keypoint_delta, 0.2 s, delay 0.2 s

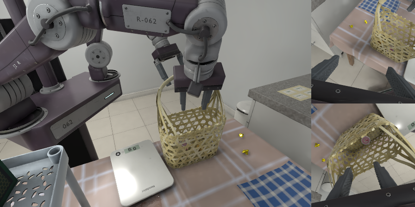R 99 251 403, 7 90 43, -100 4 8, 50. L 81 255 636, 39 82 -42, -77 4 -63, 110. Camera 474, -3 51 86, 100 7 0

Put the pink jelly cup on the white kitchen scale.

R509508525481509495489518440 L500500500497500497504500503
